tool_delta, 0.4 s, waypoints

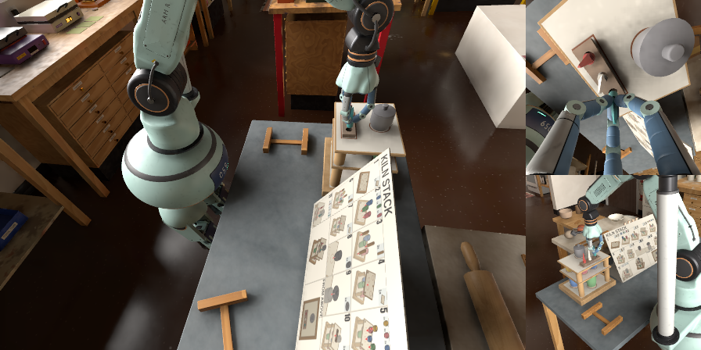R 194 461 575, 1 100 -5, 34 -5 -94, 3, tips 0 -9 146, 9 6 146, -8 4 147. Base. Camera 705, -7 76 65, 100 9 0

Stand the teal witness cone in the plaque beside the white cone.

R500500502500500500497t500508496i490492493m511494494 B500500500
